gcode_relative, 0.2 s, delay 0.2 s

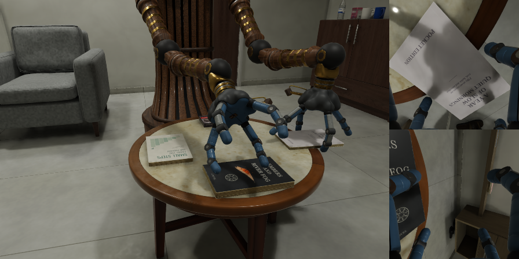R 1058 -60 532, 87 0 -50, 35 -71 62, 160, tips 0 -90 179, 90 0 179, 0 90 179, -90 0 179. L 821 290 427, 0 -8 -100, -100 8 0, 148, tips 0 84 179, 146 0 157, 0 -84 179, -146 0 157. Camera 1562 -292 813, -90 19 -38, 21 98 -1

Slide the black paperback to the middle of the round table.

T1 G91 G1 X0.0 Y0.0 Z0.0 A0.0 B0.0 C0.0 S159.2
T2 G91 G1 X-0.5 Y-0.2 Z-0.4
